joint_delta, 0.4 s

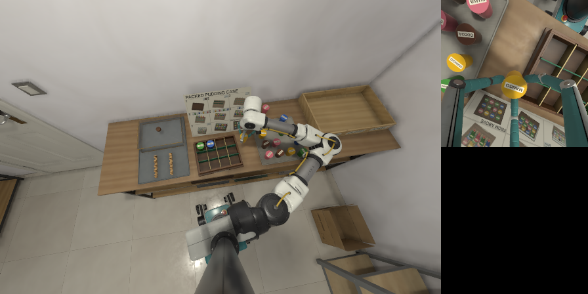R joints 87 69 -71 130 95 -101 -17, 465 -304 131, 0 -1 -100, 21 98 -1, 44, tips 0 -29 199, 25 14 199, -25 14 199. Torso joints 298. Base. Camera 99 -29 979, 38 -12 -92, -32 -95 0

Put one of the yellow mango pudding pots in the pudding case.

R508331475457479500650484t500506499i493495498m508496498 T502 B500500500
